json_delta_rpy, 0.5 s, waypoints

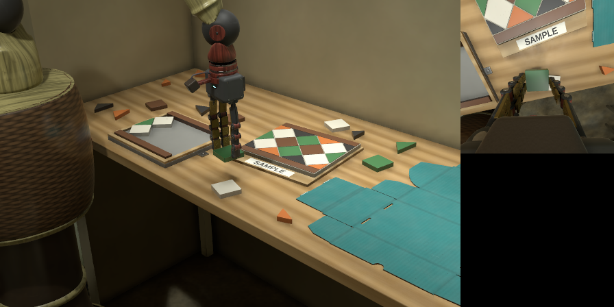R 435 -348 93, 0 -1 -100, 1 -100 1, 54. Base. Camera -207 -1513 709, 44 79 -43, 86 -50 -5

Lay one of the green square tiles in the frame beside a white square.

{"arm": {"position": {"x": -39.0, "y": 193.7, "z": -0.7}, "rotation": {"roll": 0.5, "pitch": 0.2, "yaw": -19.4}, "grip": 0.35}, "base": {"forward": 0.1, "left": 0.0, "turn_left": 0.0}}
